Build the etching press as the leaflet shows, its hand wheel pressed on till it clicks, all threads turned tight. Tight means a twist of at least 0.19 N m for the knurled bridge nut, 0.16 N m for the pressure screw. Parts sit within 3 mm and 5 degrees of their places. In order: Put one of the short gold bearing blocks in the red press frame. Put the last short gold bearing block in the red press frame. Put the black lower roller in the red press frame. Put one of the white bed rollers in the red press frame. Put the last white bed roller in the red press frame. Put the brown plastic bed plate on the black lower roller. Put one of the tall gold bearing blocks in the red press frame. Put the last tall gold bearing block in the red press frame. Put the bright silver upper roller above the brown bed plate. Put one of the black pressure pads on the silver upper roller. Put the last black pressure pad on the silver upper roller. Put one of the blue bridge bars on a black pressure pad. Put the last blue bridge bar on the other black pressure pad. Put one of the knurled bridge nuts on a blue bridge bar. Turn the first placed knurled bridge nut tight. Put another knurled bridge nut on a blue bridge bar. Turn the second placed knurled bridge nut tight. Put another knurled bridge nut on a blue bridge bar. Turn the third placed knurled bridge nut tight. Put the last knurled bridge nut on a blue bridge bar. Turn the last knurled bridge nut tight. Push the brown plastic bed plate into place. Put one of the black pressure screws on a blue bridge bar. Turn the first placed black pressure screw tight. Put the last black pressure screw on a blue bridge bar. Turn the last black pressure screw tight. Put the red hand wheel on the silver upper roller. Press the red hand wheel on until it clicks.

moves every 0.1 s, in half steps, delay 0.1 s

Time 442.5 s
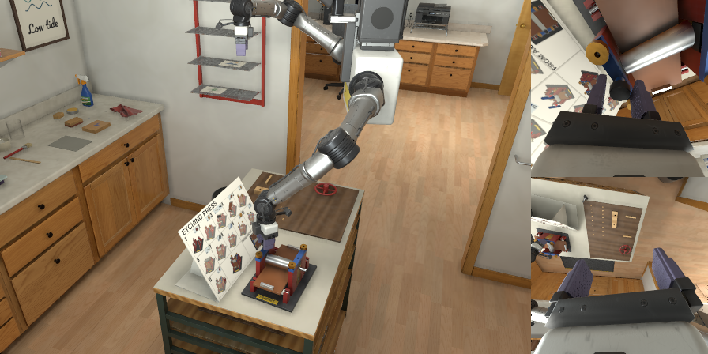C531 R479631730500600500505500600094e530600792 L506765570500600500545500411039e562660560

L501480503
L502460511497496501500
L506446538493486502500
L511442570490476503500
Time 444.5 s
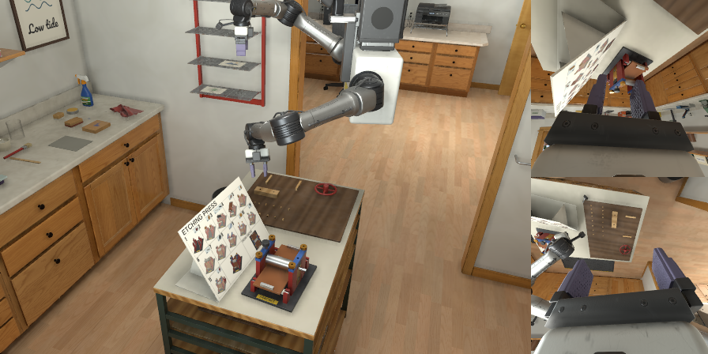C531 R478631730500600500505500600094e530600792 L498735644511591459599487498039e523658592

L433498563486464503500e456514593
L429500562486466503500
L423504560485466505500
L420506556485466505500
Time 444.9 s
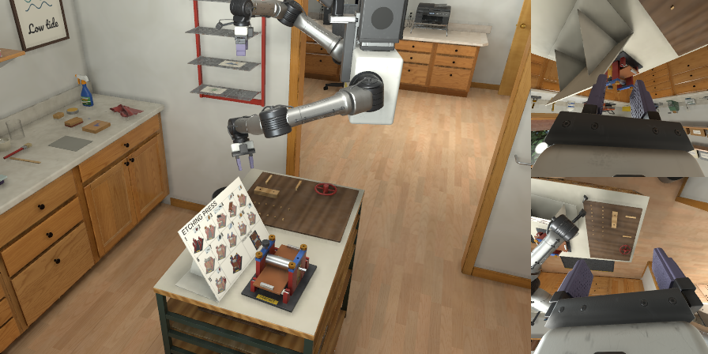C531 R478631730500600500505500600094e530600792 L483734658520586454596491526039e513661612

L420510552485466505500
L425514550488470504500
L442520539490476503500
L459524526492484504500
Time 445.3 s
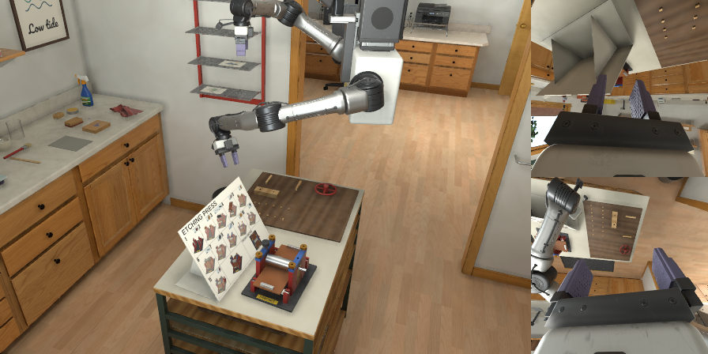C531 R478631730500600500505500600094e530600792 L467737669530582452587497549039e509667637

L480518510
L490508503
L497502497499500502500
hold
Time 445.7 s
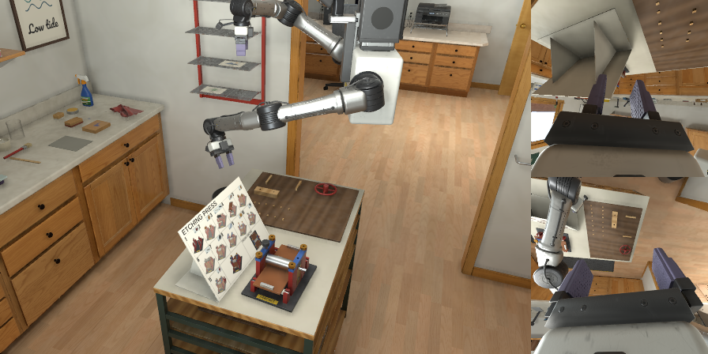C531 R478631730500600500505500600094e530600792 L463739671532581451585499553039e510671649

hold
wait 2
R500502500 L498502499
R500508500e500508500 L498508499e499504502
R500518500e500518500 L500520500e499516502
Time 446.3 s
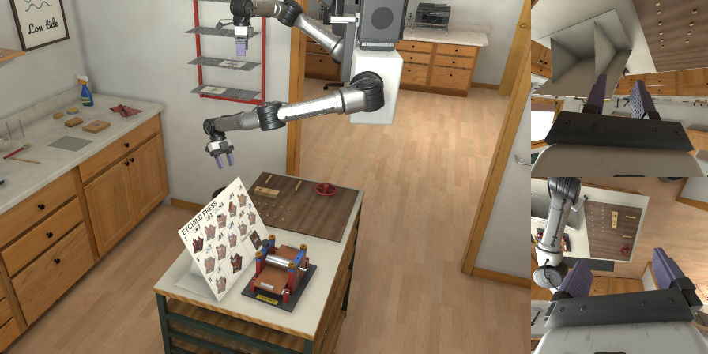C531 R479631730500600500505500600094e530601792 L463740671531581451584500554039e510671649

R500530500e500530500 L502530501e500530500
R500540500e500538500 L502540501e500538500
R500550500e499546502 L500548500e501546503
R500554500e499548504 L500554500e502552505
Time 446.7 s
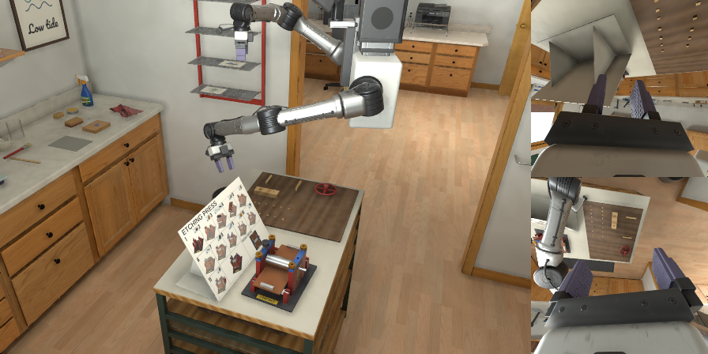C531 R478638731500600500505500600094e530606792 L463746671531581451584500553039e510677650

R500548500e499546502 L500548500e501548504
R500542500e500542500 L500544500e500542500
R500540500e500542500 L498540499e500540500
R500542500e500542500 L500542500e500542500
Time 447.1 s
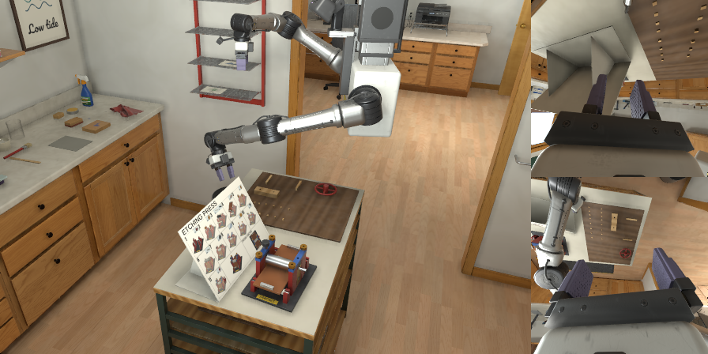C531 R478648731500600500505500600094e530616792 L463756671531581451584500553039e510687651

R500540500e500542500 L500540500e500542500
R500542500e500542500 L500542500e500542500
R500540500e500540500 L501540498e499540497
R500542500e500540500 L500540500e500540500
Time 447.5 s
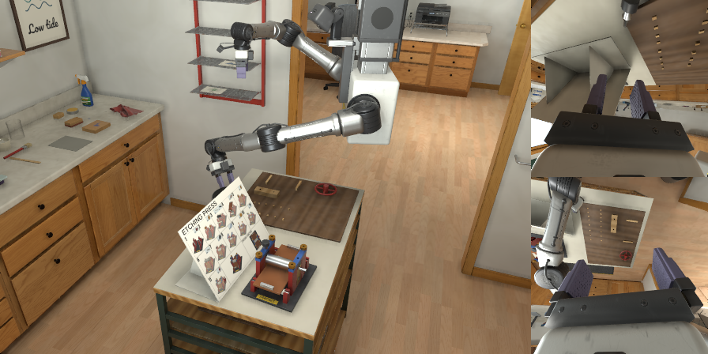C531 R478657731500600500505500600094e530625792 L463765671531581451584500553039e510696651

R500538500e500540500 L498538499e500540500
R500540500e500540500 L500540500e500540500
R500540500e500540500 L500540500e500540500
R500540500e500540500 L500540500e500540500
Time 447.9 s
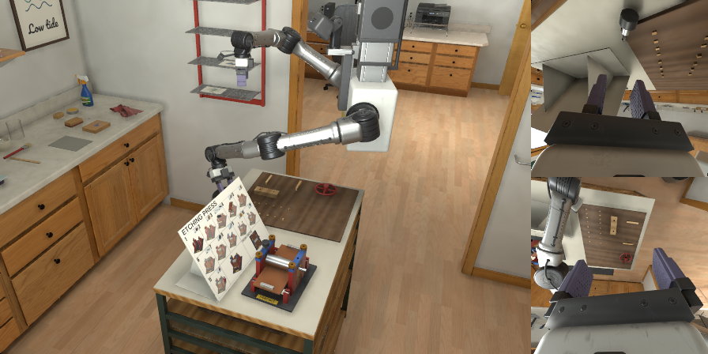C531 R479665731500600500505500600094e530634792 L463774671531581451585500553039e510704650

R500540500e500540500 L500540500e500540500
R500538500e500540500 L500540500e500538500
R500540500e500540500 L500540500e500540500
R500540500e500540500 L500538500e500540500
